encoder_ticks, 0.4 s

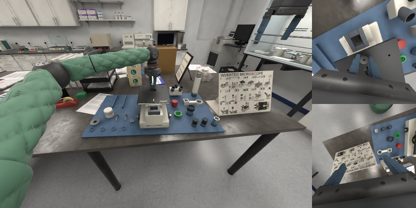R joints -14 128 27 93 127 -95 19, 677 -528 1377, 0 0 -100, 0 100 0, 110. L joints 97 24 -90 85 96 -93 -154, 854 0 1071, 0 0 -100, -58 -81 0, 23. Torso joints 643. Base. Head -1 36. Camera 149 -7 1417, 80 -2 -60, -3 -100 0
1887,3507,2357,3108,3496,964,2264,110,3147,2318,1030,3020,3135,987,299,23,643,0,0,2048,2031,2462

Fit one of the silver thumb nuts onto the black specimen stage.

1886,3507,2358,3107,3496,964,2264,110,3146,2318,1029,3021,3130,990,295,35,643,0,0,2048,2031,2462
